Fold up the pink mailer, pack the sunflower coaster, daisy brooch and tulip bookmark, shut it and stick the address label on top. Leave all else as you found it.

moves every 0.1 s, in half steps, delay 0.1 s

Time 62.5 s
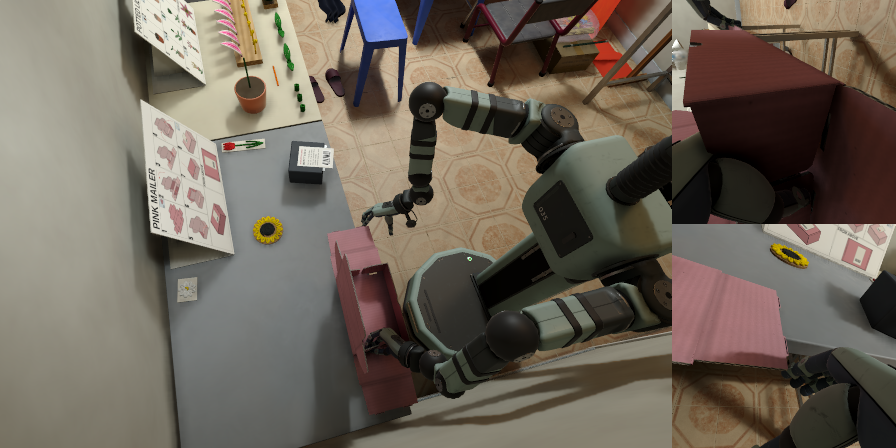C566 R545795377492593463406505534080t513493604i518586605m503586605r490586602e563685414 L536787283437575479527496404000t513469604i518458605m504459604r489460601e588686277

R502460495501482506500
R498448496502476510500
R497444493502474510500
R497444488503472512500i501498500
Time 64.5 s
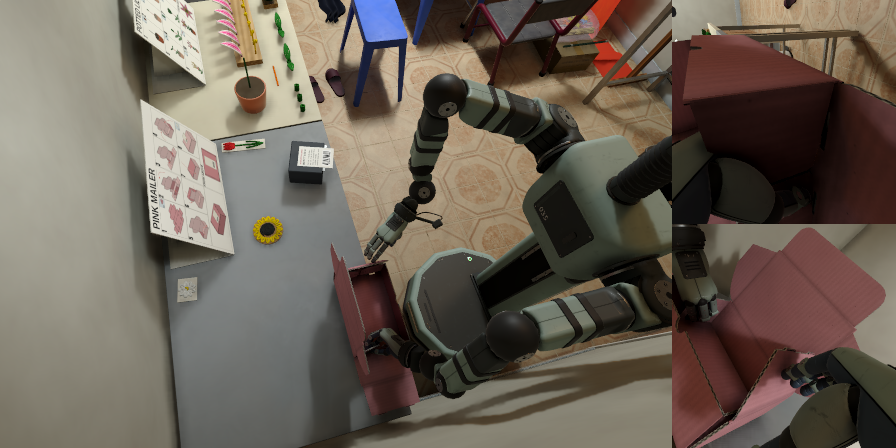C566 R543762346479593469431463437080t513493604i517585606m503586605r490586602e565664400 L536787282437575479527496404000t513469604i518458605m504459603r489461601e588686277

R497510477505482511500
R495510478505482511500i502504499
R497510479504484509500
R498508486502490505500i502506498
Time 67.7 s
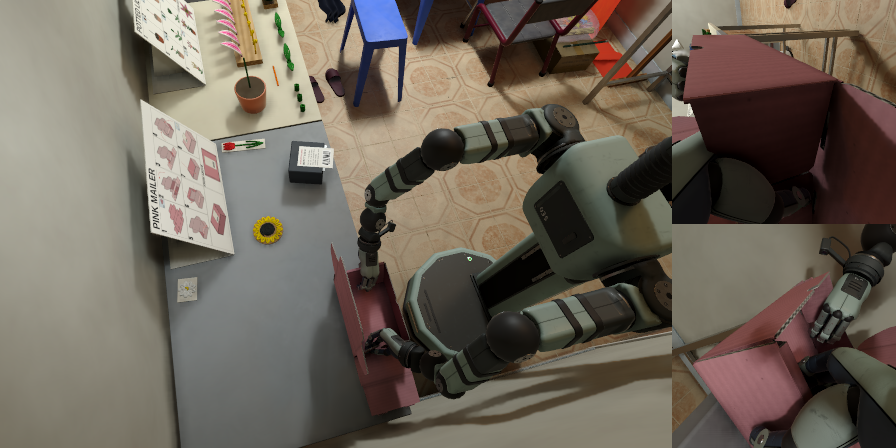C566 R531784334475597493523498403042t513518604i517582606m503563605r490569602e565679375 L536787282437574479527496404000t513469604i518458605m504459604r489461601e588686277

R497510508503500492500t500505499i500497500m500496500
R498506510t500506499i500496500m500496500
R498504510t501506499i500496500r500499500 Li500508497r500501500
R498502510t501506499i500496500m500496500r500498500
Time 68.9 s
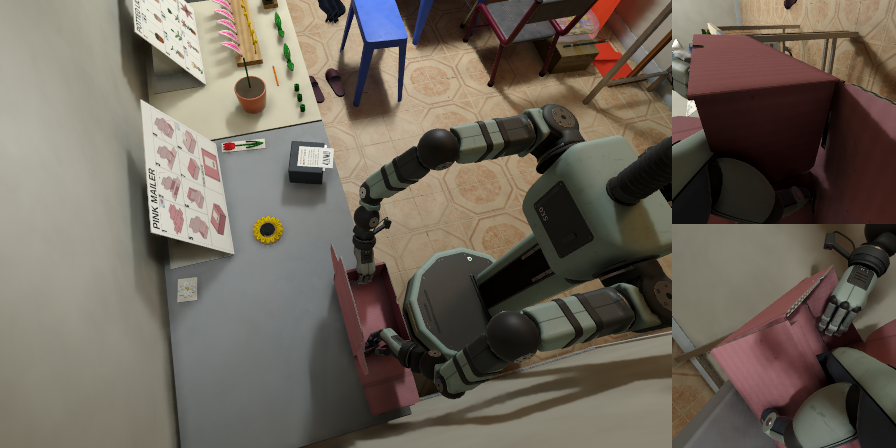C566 R529786337480598495523499403015t514534601i517566606m504555605r490561602e564682377 L536787282438575479527496404000t513469604i518458605m504458604r490460602e588685277

Rt501513495i500494499m500489497r500495500 L503502501
Rt501514495i500494499m500489497r499496500
Rt501516494i500495499m500488496r499497500
R503498501t502517493i500495499m501487496r500497500
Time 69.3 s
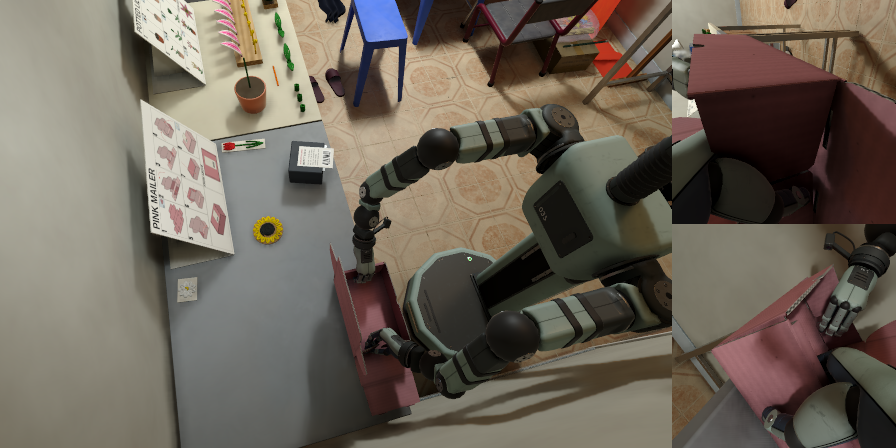C566 R529786338480598494523499403008t514535602i517559604m503552606r490556602e564681377 L536787282437575479527496404000t513469604i518458605m504458604r490460602e588685277

Rt502519491i500495499m501485495r500497500
Rt503520490i500495499m501483494r500496500
Rt503522489i500496499m500482493r500495498
Rt503523488i500496499m501481492r501494498
Rt503525487i500496499
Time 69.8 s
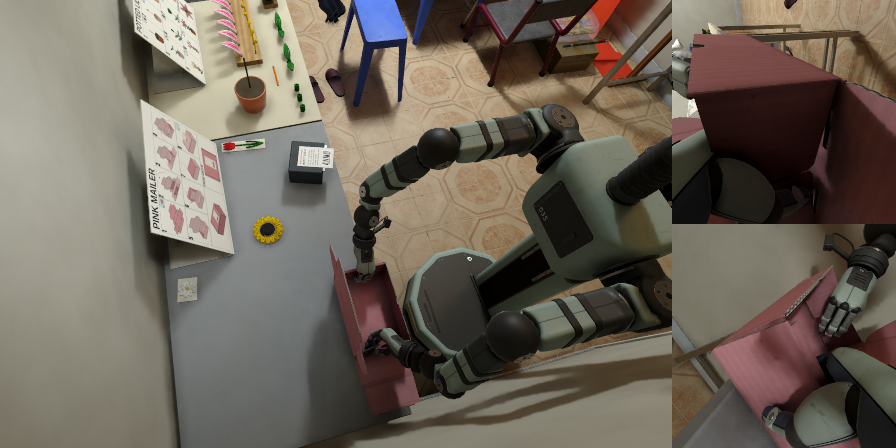C566 R529785338480598494523499403005t513536602i517554604m503552608r489554603e564681378 L536787282437575479527496404000t513469604i518458605m504458604r490460602e588685277

Rt504526486i500496499m501480491r501496499
R503500501t502527484i500496498m497480490
Rt502528483i499496498m496479490
hold
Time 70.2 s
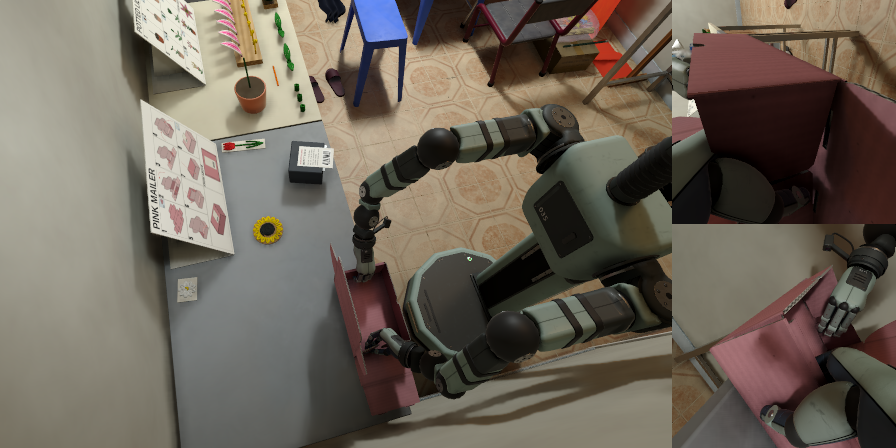C566 R529785338480598494523499403004t515536603i517553603m506552608r490553602e564681378 L536787282437575479527496404000t513469604i518458605m504458604r490460602e588685277

Rt504529482i500494498r500495498
Rt505530481m501478489
hold
Rt505532479i500493498m501477488
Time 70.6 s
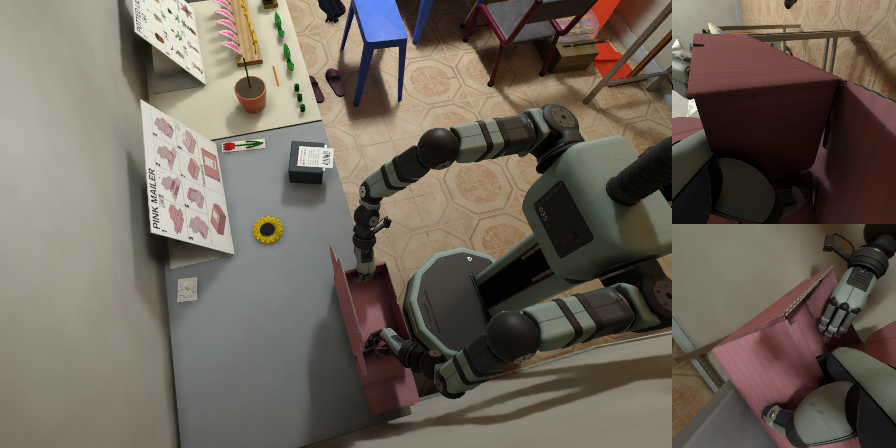C566 R529785338480598494523499403004t514536603i517553603m504552608r489553602e564681378 L536787282437575479527496404000t513469604i518458605m504458604r490460602e588685277

hold
Rt506533477i500492497m503477487
R500500500499502503500t505532479i500493498m503477488 Lt504481493i499511496m500504498r500504498
R499502498498502510500t504527484i500497499m502479489r501496499 Lt504479491i499513495
R499502498497502517500t503523487i500499500m501480490 Lt504479491
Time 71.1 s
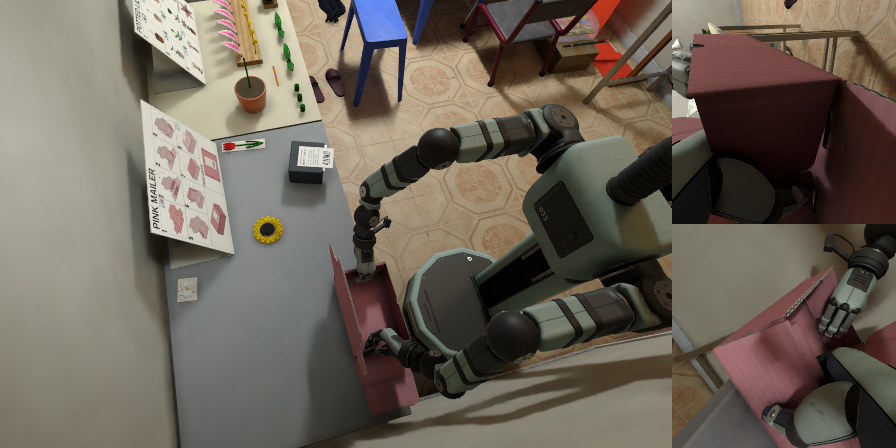C566 R529785338479598494524499403004t514537603i517553603m503552608r489553602e564681378 L536787282437575479527496404000t513469604i518457606m504458604r490460602e588685277

R499504498496502521500t503521489i500501500r500497499 Lr501505497
R498504496494502525500t503520490i500502500m501481490 Li502511496
R497502497489500529500t503519491i500502501m502481491
R492500497486500533500t504518492i500499500
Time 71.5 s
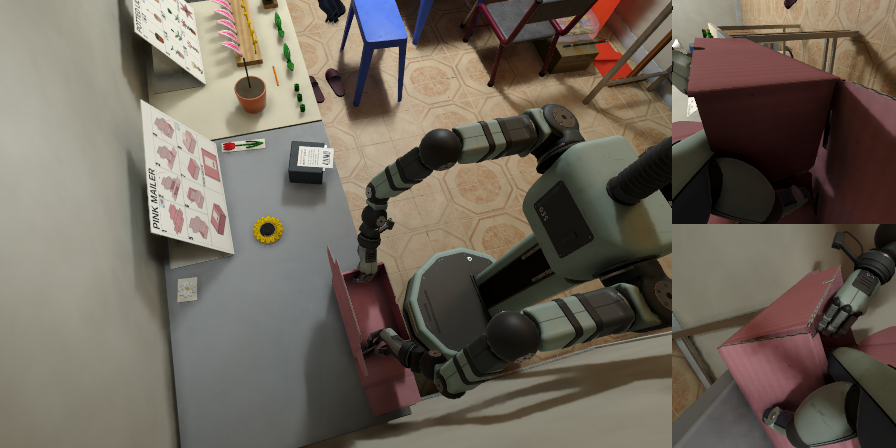C566 R529786337465593491523499403005t512536603i517554603m501552608r489554603e564680376 L536787282437575479527496404000t513469604i515458605m503459604r489461602e588685277

R491498500486500537500i500499500m505482491r501498500 Lt503478490i498513494
R493502499487500534500t505518492i500499500
R498512501489498525500t504518492i500501500
R499522503489496516500t502518492r500497499 Li501512495r501503499
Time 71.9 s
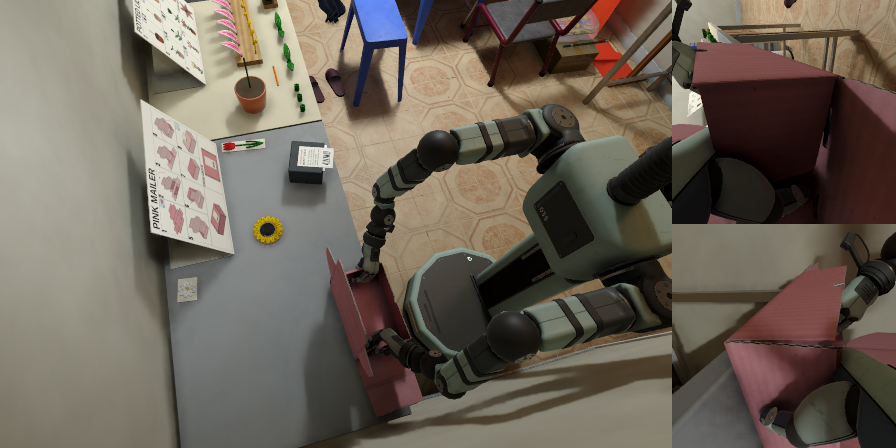C566 R526785336443580481525495403006t514534604i517554604m502551608r489554603e564683377 L536786282437574479528496404000t513468604i515458605m503459604r490462601e588685277

R497526503490494507500t501518492m501486494r500495498
R496528506488492503500
R494528507488490503500t501519492 L496506502t502479491i498515494
R495526509489488505500 L496504502
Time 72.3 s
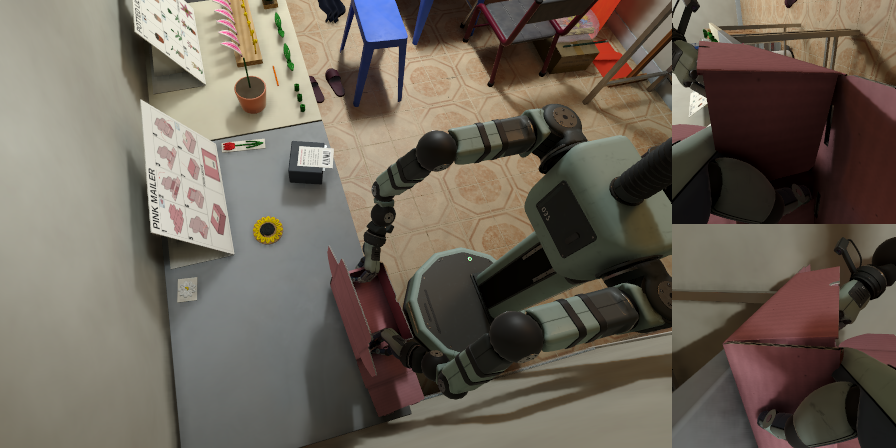C566 R527785335443578474528489405008t514531604i517555604m502549607r489551602e563687380 L537786282436574479528496404000t515468604i520457606m503459604r490463601e588685277

R496526511 L496502502
R496522511496496506500
R497514508503502507500 L495500502i500513495
R496508506505504511500 L496498502
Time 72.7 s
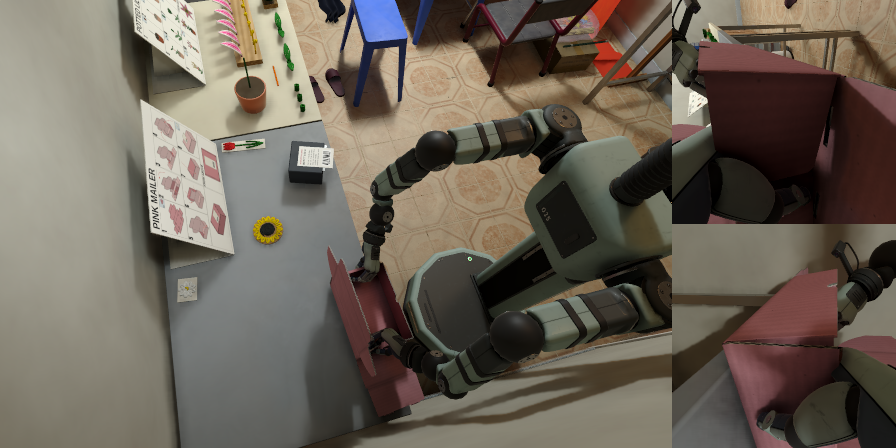C566 R527785335444579474529489405008t514531605i517555604m502548607r489551602e563687380 L537786282437575479528496404000t514469604i516458605m503459604r490463601e588685277

hold
R498508505497500508500t501519492
Lt499477490i494514493m500501499
hold
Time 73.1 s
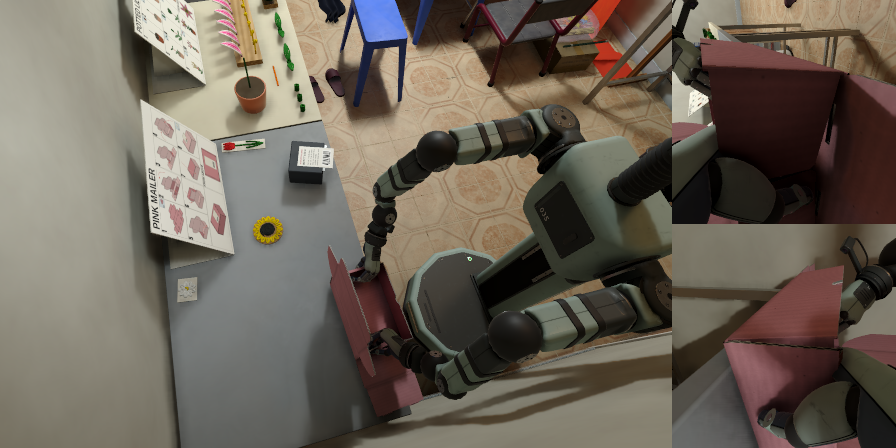C566 R527785336441578478526493404008t514533604i517555604m502550608r489552602e563685378 L536785282437574479528496404000t516470605i522459605m503460603r490463601e588684277

R496508506497498503500t500511496m501492497r500498499
Rt500502499m500499499r500499500 Li497514494
Rt500499500m500501500r500501500
Ri500501500
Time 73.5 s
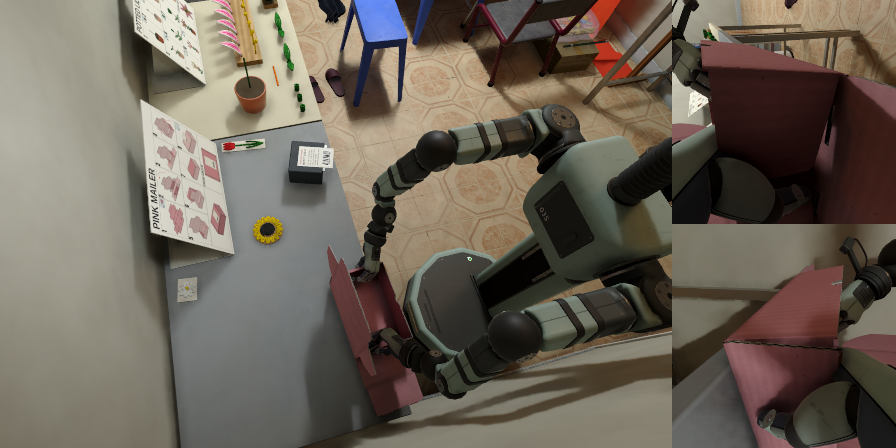C566 R526784336441578477527493404009t514531604i517555604m502551608r489552602e563685378 L536786282437575479527496404000t514468604i519457606m503459604r490463601e588684277

R500508504t500499500i500502500m500501500r500501500
Rr500501500
Rt500497499i500504500m500504499r500504500
Rt500497499
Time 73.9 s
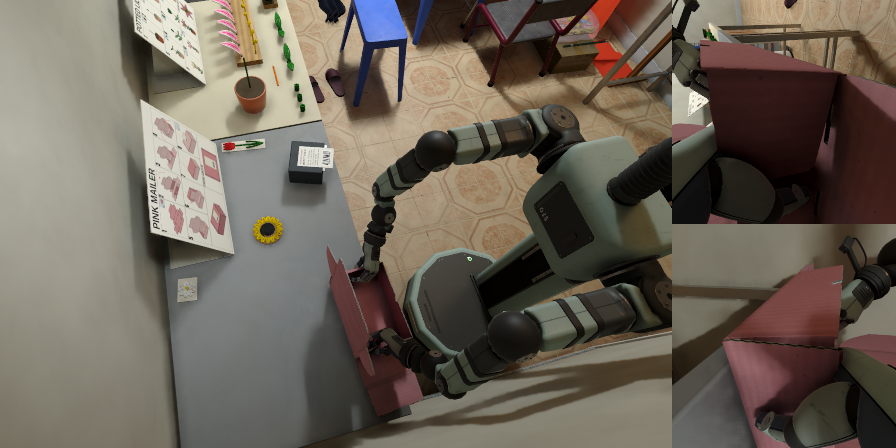C566 R526784336441577477527492404012t514530605i517557604m502552608r489553602e563685379 L536786282437575479528496404000t515468604i520458606m503459603r490462601e588684277

Ri500501500r500502500
Rt499496500i500501501m501501499
R502508505504502498500m501502499r500499500
R503506503512506488500t499497501i500501501m501501499 Lt499478490i496515493
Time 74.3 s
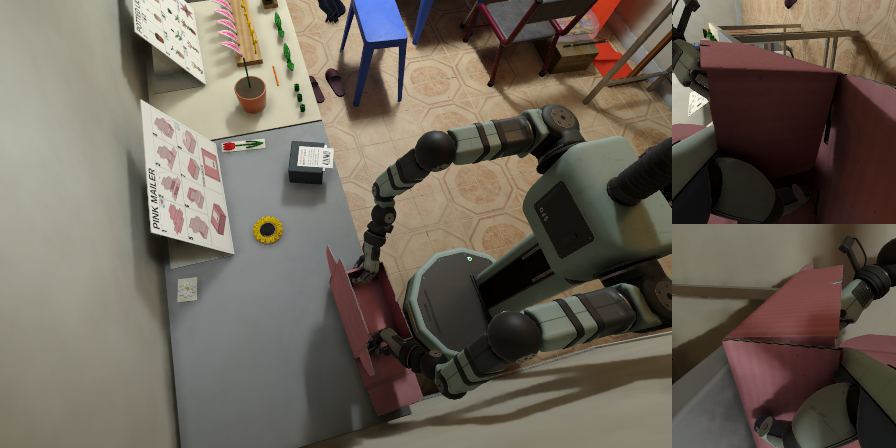C566 R526784336441577477527492404019t514526604i517559604m502556607r489556602e563685379 L536786282437575479528496404000t515468604i520458606m503459603r490462601e588684277

R503506501516506477500i500500501m501500499
R502504499514504472500i500499500
R498500501511502471500t499500500i500498500
R498500501508500470500i500497500 Li496516493r501505497
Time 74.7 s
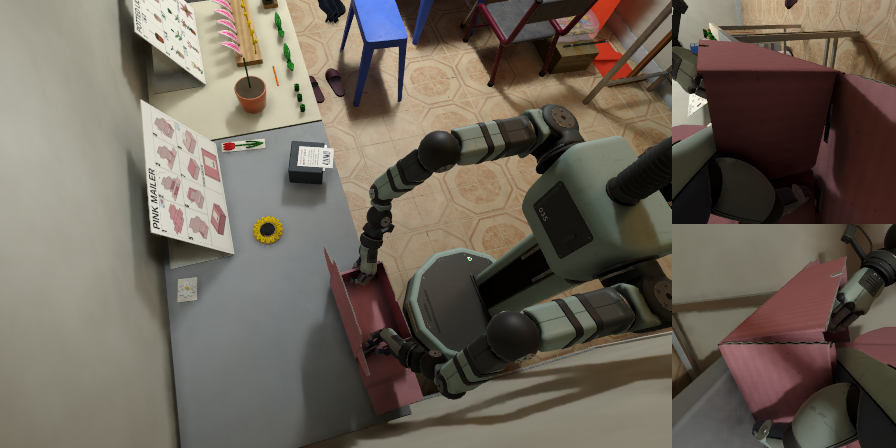C566 R526786336454588488523498403022t513524605i517559605m503556606r489556602e564681376 L536786282437575479527496404000t515468604i520458606m503459604r490462602e588684277

R498500501506500475500m500499500
Ri500497500
hold
R504500500500500500500 Li498514494r502506497
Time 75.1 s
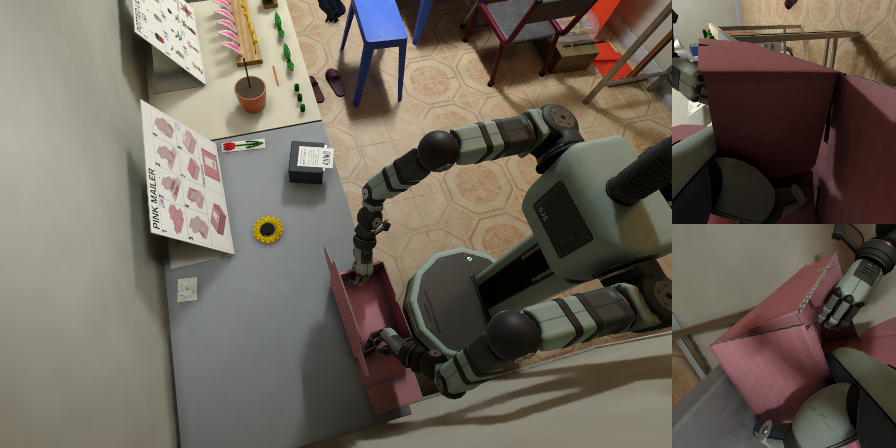C566 R526786336467594491522499403019t513524604i517556605m503555606r489556602e564682376 L536786282437575479527496404000t514468604i518458605m503459604r489462602e588684277

hold
hold
hold
hold
R503500501
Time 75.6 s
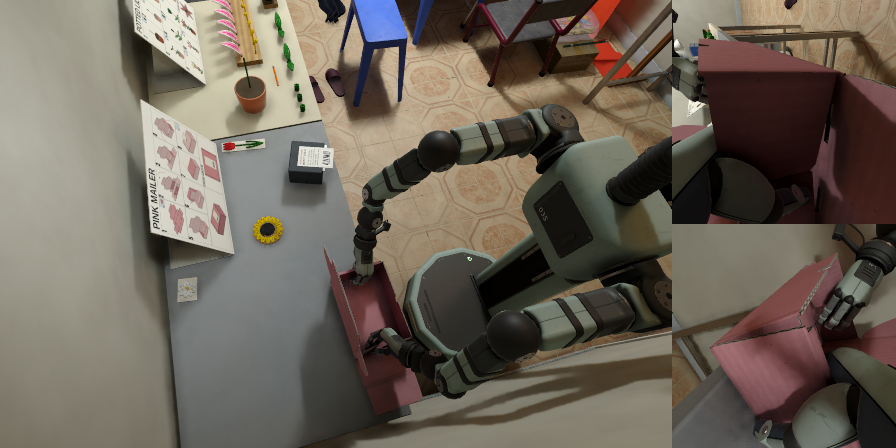C566 R526786336467594491522499403019t513524604i517555605m503555606r489556602e564682376 L536786282437575479527496404000t514468604i518458605m503459604r489462602e588684277

hold
Lt499479491r503507496
hold
Rt500501500m500498500r500498500
R503500501t500504500i500497500m500495500r500495500 Lr500504498
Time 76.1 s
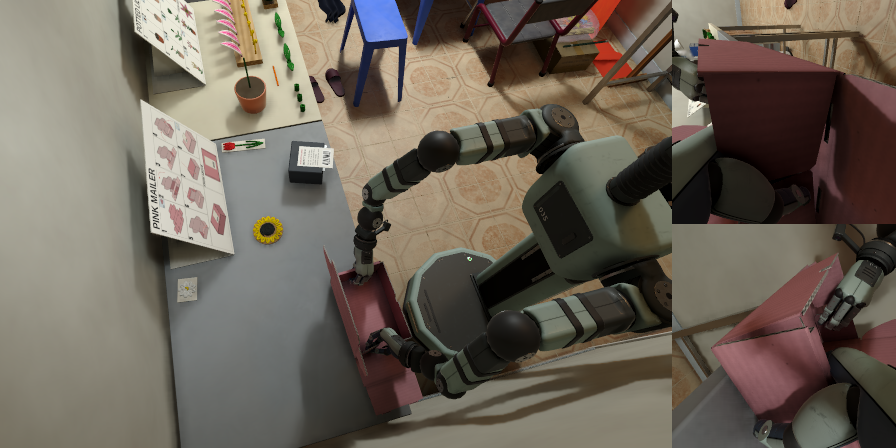C566 R526787336467594491522499403019t513524604i517555605m503555606r489556602e564682376 L536786282437575479527496404000t514469604i518458605m503459604r490462602e588684277

R503502501i500496500m500494500r500495500 Lt498478490r500502498
Rt500505500m500494499r500494500
R501500502t500504500i500496500m500500499r500494500 Lr501506497
R501500502t500504500i500496500r500494500 Li499513494r501505497
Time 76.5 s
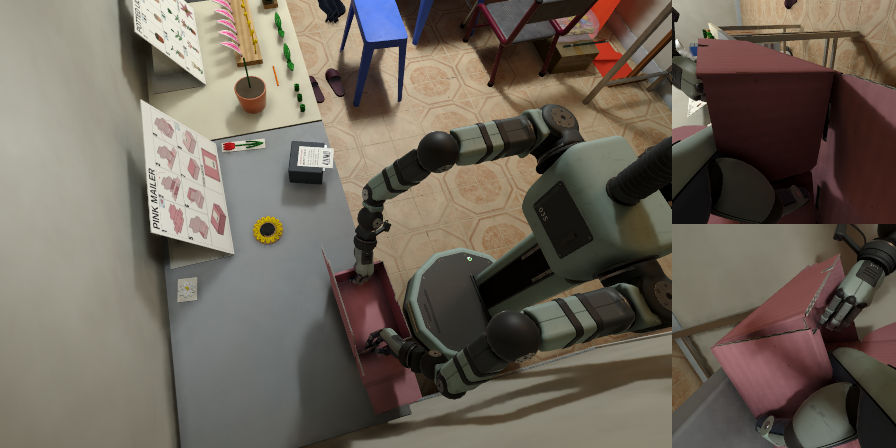C566 R526787336467594491522499403011t513528604i517552605m503550606r489551602e564682376 L536786282437575479527496404000t513468604i518458605m503459604r490461602e588684277

Rt500499500i500496500r501500499
Ri500496500 Lr501506497
Ri500496500 Li501510496r501504497
Rt500506498i500498499r500499500
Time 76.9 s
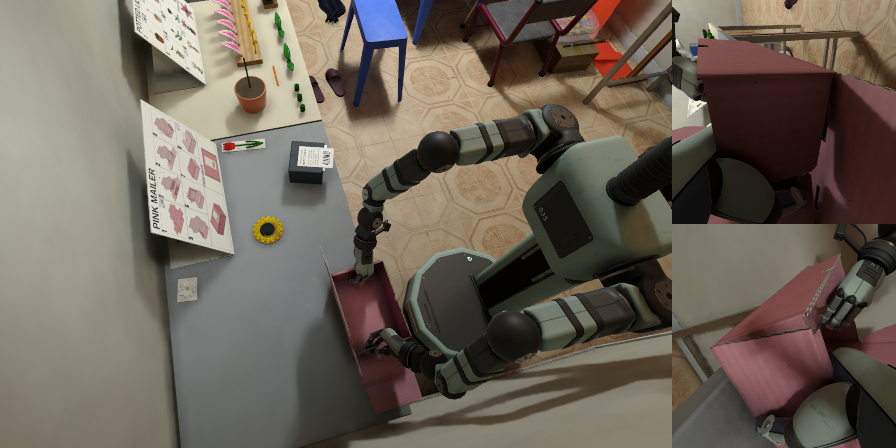C566 R526787336467594491523499403010t513527605i517548605m503551605r490550602e564682376 L536786282437575479527496404000t512469604i515459605m503459604r490461602e588684277

Rt502524491i500489495m500495498r500498499 Lt501478490i502509496r501506497
Rt505537480i499481490m501490496r500495498 Lm501502499r500504498
Rt507540474i499477487m501488495r501493497
Li499512495r502506497
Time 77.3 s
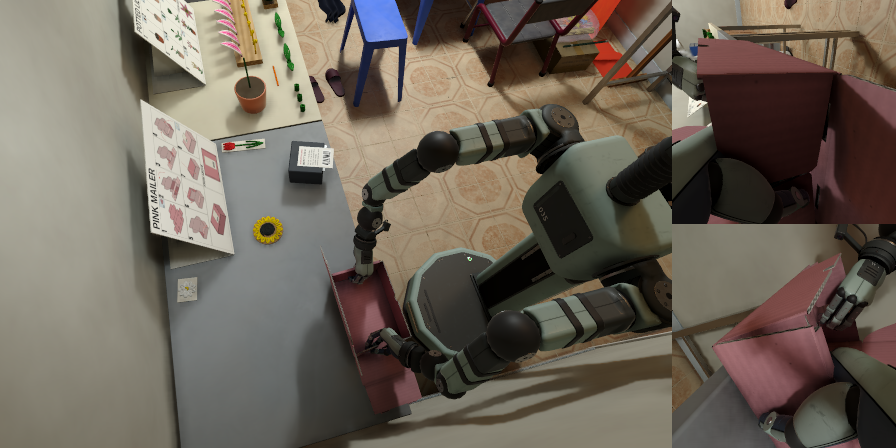C566 R526787337467594491522499403004t513532604i518547605m504549604r489550602e564683376 L536786282437575479527496404000t512469604i518458605m503459604r489461602e588684277

Ri498476486
hold
Lt501479491i502511496m500503499r501505497
R503498501499500503500t505534480i498480490m499492496r500494498
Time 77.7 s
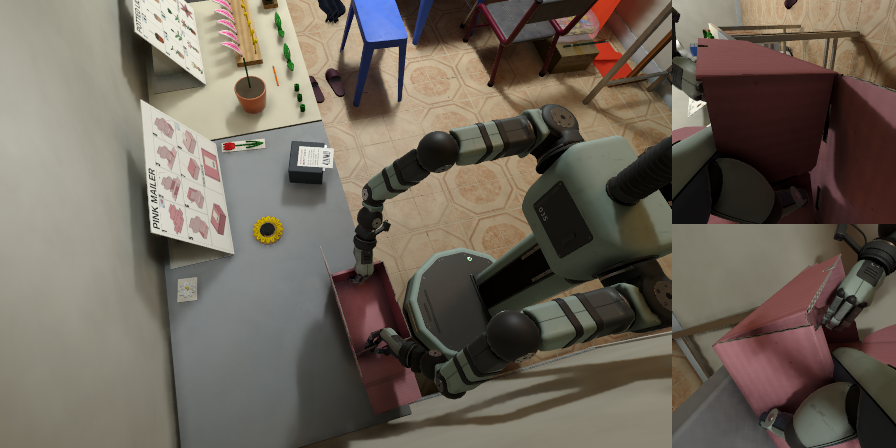C566 R526787337467594491523499403003t513532604i518547605m504549604r490549602e564683376 L536786282437575479527496404000t512468604i514458605m504458604r490461602e588684277

R503496501496500511500t504529484i499483492m499493497r500495498
R503494501494500516500t503526487i498485493m500495497 Li499512495
R503494501493500518500t503523489i499487494m500495498
R503494501494500520500t504522491
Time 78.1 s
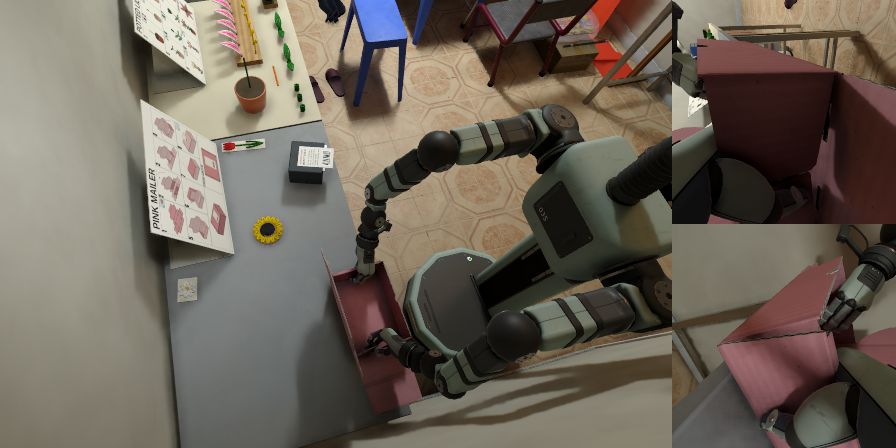C566 R526787337460591488523498403004t511532604i513547605m503549604r489550602e564682376 L536786282437575479527496404000t512469604i515458605m504459604r490461601e588684277

R503496503492498521500t505521491i503487495m500496498r501495498 Lt502478491i502510496r501504498
R503498501491498519500t504520492
R503500503491500519500i500488495r500496499
R503502501492498521500t501520491i500489495r500497499 Lt502479491i500513495m500503498r501503498
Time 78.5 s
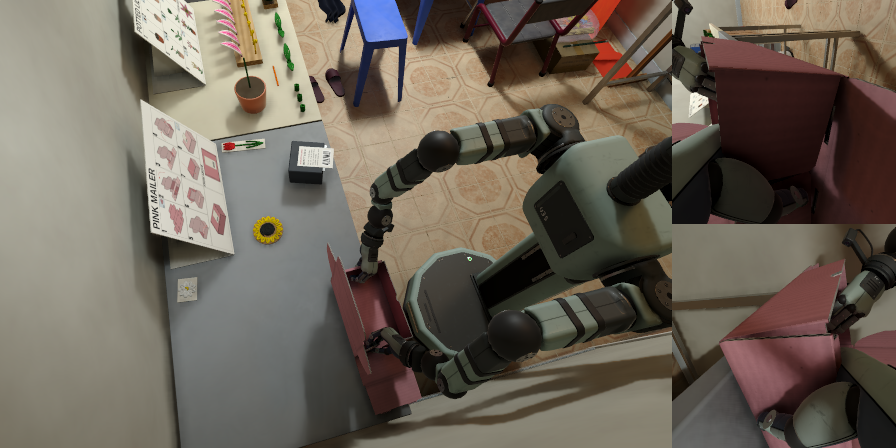C566 R526786337449584484524496403005t514531604i517547605m503549604r490549602e564683377 L537785283437574479527496404000t512468604i516457606m504458604r490461601e588684277

R501510502491496519500t501520492m500497499
R501518502491496515500i499490496r500497499
R499522503490494507500i498491496m500498499 Lr500502499
R497524503488490503500
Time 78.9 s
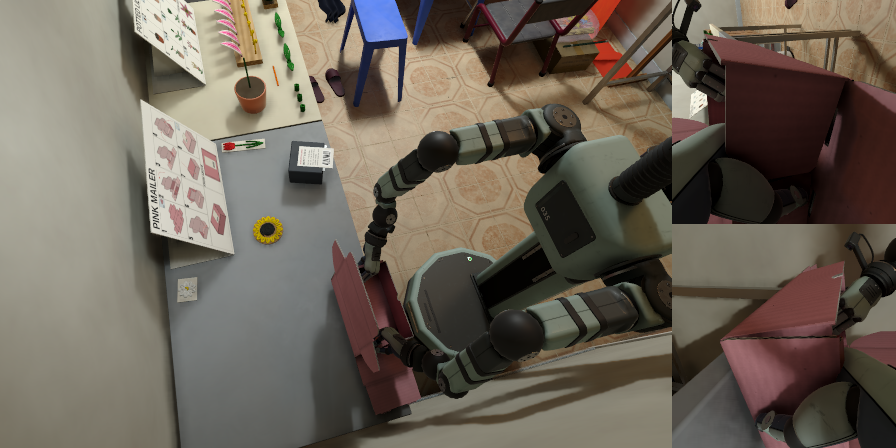C566 R527785336441578479526494404005t514529605i518545604m503548604r490548602e563685378 L537785283436574479527496404000t512468604i515457606m504458604r491461601e588684277

R496524506486488504500t501522491
R497524508486488504500i500493497
hold
R499520507494494507500
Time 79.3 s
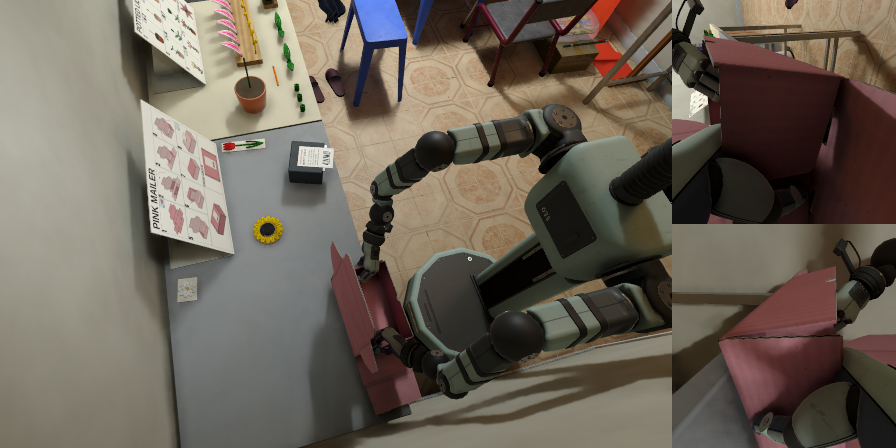C566 R526785336444578473529488405006t515527605i517544604m503546603r489547601e563688380 L537785282437574479527496404000t512468604i515457606m504458604r490460601e588684277

R499512507502500510500
R500508504505502511500
R502506504501500508500t500522491 Lt503480491
Ri499491496
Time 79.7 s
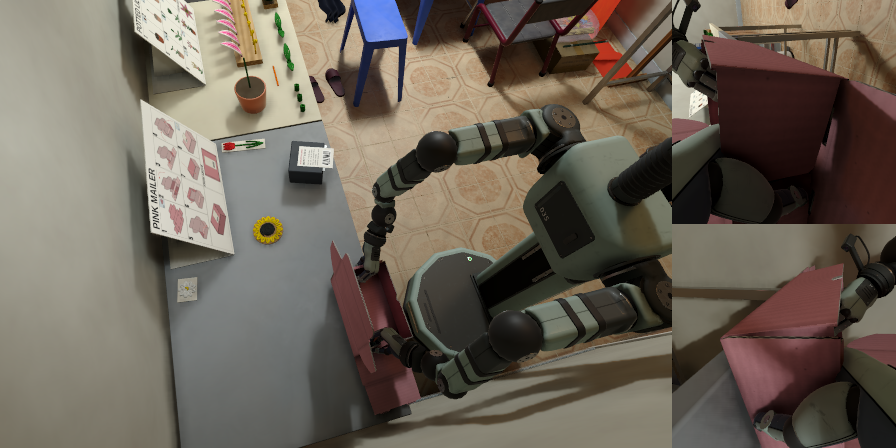C566 R526785336442578479526494404005t516529605i517546604m503548603r489548602e563685378 L536785283437574479527496404000t511468604i515457605m504458604r490460601e588684277

R501506502t499520492
Rm501498499r501497499
B500497500
B499487499
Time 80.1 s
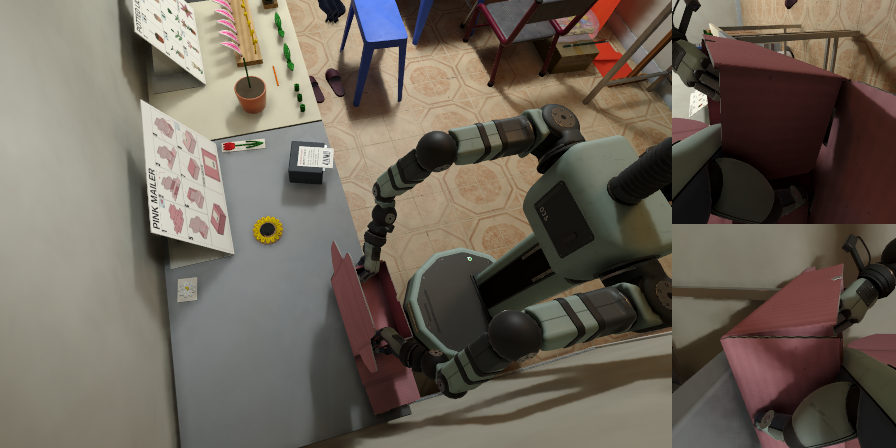C566 R526785336441578479526493404005t516529605i516546604m504548603r490548602e563685378 L536785283437574479527496404000t512468604i515457606m504458604r490460601e588684277

B497472499
B495459498
Lt504479491 B495456497
B496462497
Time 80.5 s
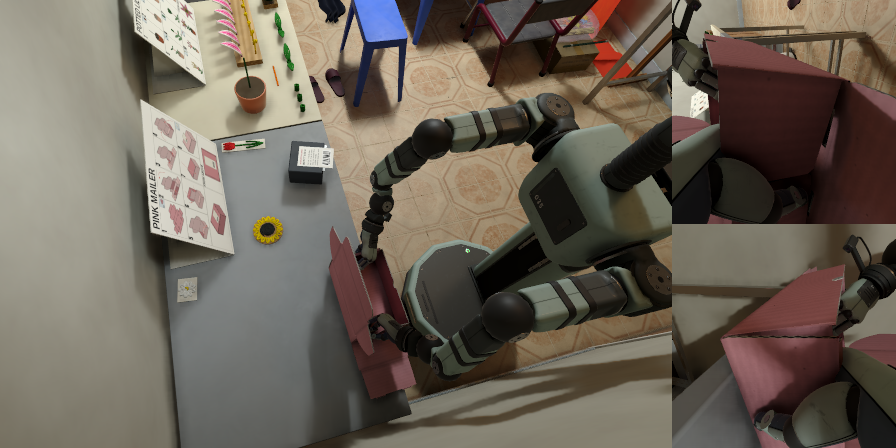C566 R524785349441578479526493404005t516529605i516546604m504548603r490548602e562685389 L534785296436574479527496404000t511468604i515457605m504458604r490460601e586684288

B498476499
Rt500521492i501492497r500498499
hold
hold
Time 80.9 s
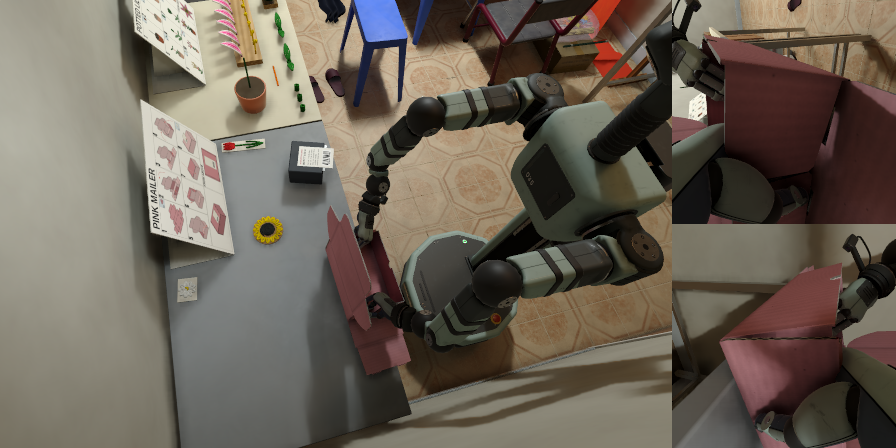C566 R523785360440577479525493404005t514529605i517546604m504548603r490548602e560685401 L533785306436574479526496404000t512468604i515457605m504458604r490460601e585684299

hold
Rt500521491
hold
Ri499491496
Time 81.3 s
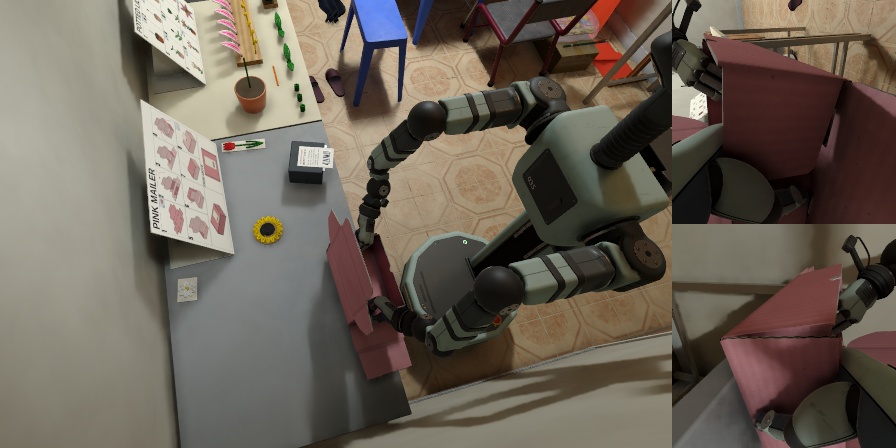C566 R523785358440577478526493404005t515529605i518546605m504548603r490549602e560685400 L533785304436574479527496404000t512468604i515457605m504458604r490460601e585684298

hold
hold
hold
R498502501502500490500 L501498502500500500500t502488496i501509497m500502499r500501500
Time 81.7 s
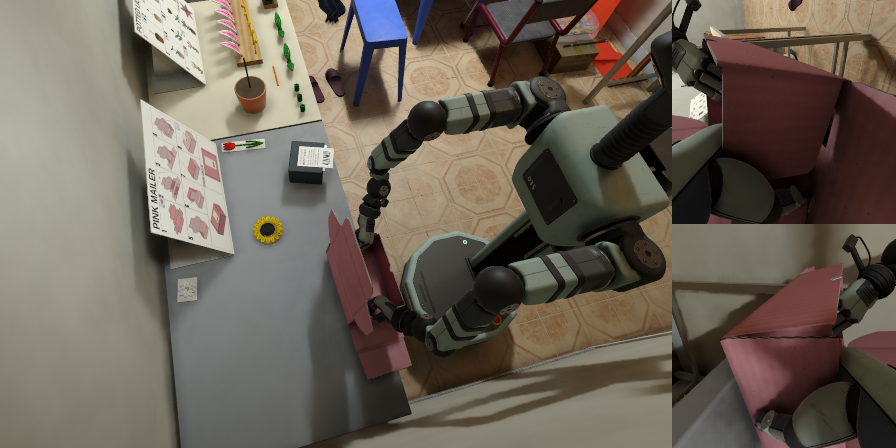C566 R523785358440577479526493404005t515529605i518546604m504548603r490549602e561685400 L533785304436574479527496404000t512468604i515457605m504458604r490460601e585684298

R496506500505500482500 Lt500499500i500501500m500501500r500501500
R493510499504500480500 Lt500501500i500499500m500499500r500499500
R497512499504500480500 L505490502502498499500
R498512501 L522460501508492494500t500500499i500498500m500498499r500498500
